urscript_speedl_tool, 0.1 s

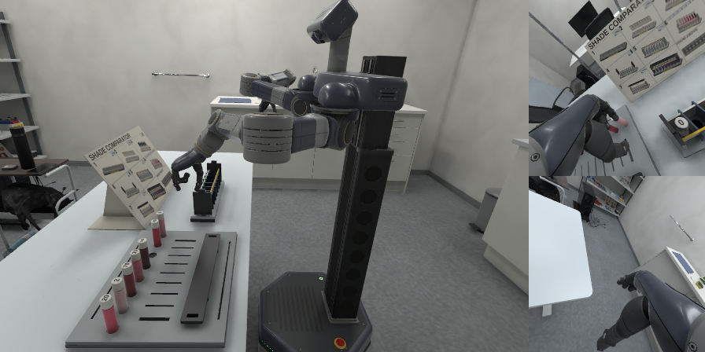R 31 284 1627, 0 100 0, -78 0 63, 96, tips 15 -12 123, 21 106 124, 4 106 125, -13 107 122, -28 104 102. L -228 377 795, -1 100 1, 100 1 3, 26, tips 15 -18 124, 15 -75 125, 7 -43 74, -10 -40 66, -21 -39 59. Base. Camera 550, 1 38 92, 100 -4 0

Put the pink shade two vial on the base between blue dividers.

speedl(in_tool([0.000, 0.000, 0.000, 0.00, 0.00, 0.00]), a=5) # right
rq_move(0) # right
set_thumb([0.000, 0.000, 0.000]) # right
set_index([0.000, 0.000, 0.000]) # right
set_middle([0.000, 0.000, 0.000]) # right
set_ring([0.000, 0.000, 0.000]) # right
set_little([0.000, 0.000, 0.000]) # right
speedl(in_tool([-0.228, -0.054, 0.001, 0.00, 0.00, 0.00]), a=5) # left
rq_move(186) # left
set_thumb([0.000, 0.000, 0.000]) # left
set_index([0.000, 0.000, 0.000]) # left
set_middle([0.000, 0.000, 0.000]) # left
set_ring([0.000, 0.000, 0.000]) # left
set_little([0.000, 0.000, 0.000]) # left
set_base([0.000, 0.000, 0.00])
